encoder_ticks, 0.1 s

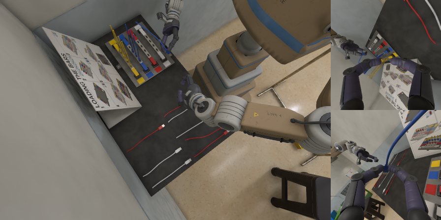R joints 3 20 -12 98 -41 10 156, 431 -81 174, 55 83 1, 57 -36 -74, 7, tips 0 -12 144, 0 11 146. L joints 93 34 -107 84 -37 29 28, 458 103 185, 0 -69 -72, 53 61 -59, 19, tips 0 18 131, 0 -17 131. Torso joints 533. Base. Camera 629 321 860, -11 -22 -97, -91 42 0
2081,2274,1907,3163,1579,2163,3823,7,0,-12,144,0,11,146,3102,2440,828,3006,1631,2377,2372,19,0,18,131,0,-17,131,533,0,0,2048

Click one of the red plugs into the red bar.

2056,2312,1935,3235,1619,2028,3795,0,0,11,132,0,-22,124,3099,2456,833,3078,1619,2172,2460,19,0,18,130,0,-17,130,533,0,0,2048
